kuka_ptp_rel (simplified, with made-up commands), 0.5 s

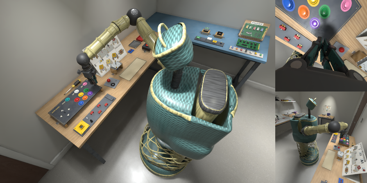R joints 124 29 62 108 116 73 -124, 679 -35 156, -1 0 -100, 19 -98 0, 7. Torso joints 522. Base. Camera 28 513 980, 27 -55 -79, -93 -37 -5

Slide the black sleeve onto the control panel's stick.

PTP_REL {A1 -4.61, A2 -14.22, A3 3.27, A4 -15.34, A5 2.83, A6 1.36, A7 -3.97}
GRIP(0.0)
